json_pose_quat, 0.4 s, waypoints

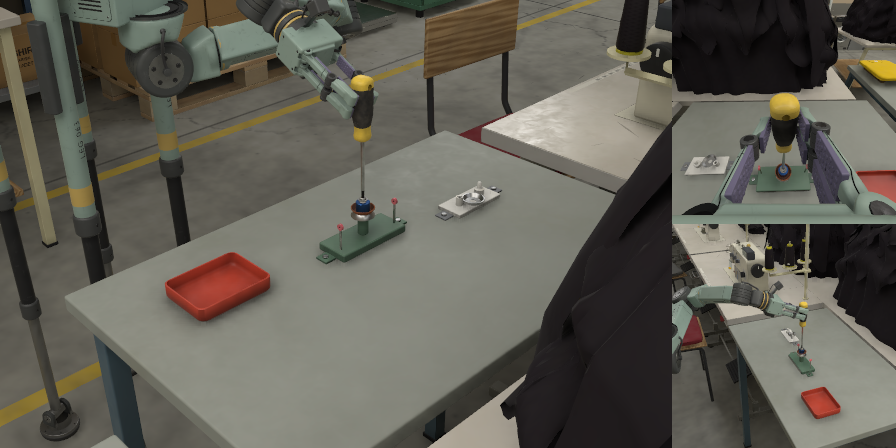R 719 -163 247, 83 -35 -42, -39 -92 0, 32. Base. Camera 1233 -1251 725, -39 77 -50, 90 44 -2
{"arm": {"position": [0.719, -0.163, 0.247], "rotation": [0.108, 0.827, -0.167, 0.525], "gripper": 0.032}, "base": [0.000, 0.000, 0.000]}

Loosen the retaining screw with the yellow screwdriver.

{"arm": {"position": [0.719, -0.166, 0.244], "rotation": [0.024, 0.844, -0.041, 0.534], "gripper": 0.000}}
